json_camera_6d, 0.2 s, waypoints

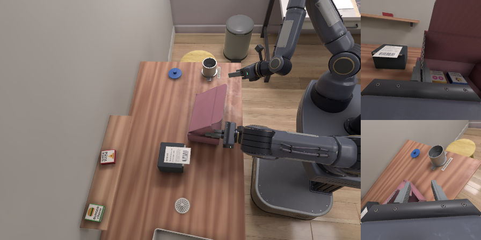R 255 -218 1138, -62 -2 78, 73 -37 57, 50. L 126 59 1114, -97 -9 23, 19 -88 44, 2. Base. Camera 1904, -8 -48 -87
{"right": {"position": [0.255, -0.218, 1.138], "rotation": [-0.280, -0.929, -0.243, 0.730, -0.371, 0.574], "gripper": 0.050}, "left": {"position": [0.126, 0.059, 1.114], "rotation": [-0.161, -0.473, -0.866, 0.188, -0.876, 0.444], "gripper": 0.002}, "base": [0.000, 0.000, 0.000]}

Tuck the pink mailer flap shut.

{"right": {"position": [0.251, -0.228, 1.122], "rotation": [-0.243, -0.965, -0.098, 0.776, -0.254, 0.578], "gripper": 0.050}, "left": {"position": [0.126, 0.059, 1.114], "rotation": [-0.159, -0.470, -0.868, 0.187, -0.878, 0.441], "gripper": 0.000}, "base": [0.000, 0.000, 0.000]}
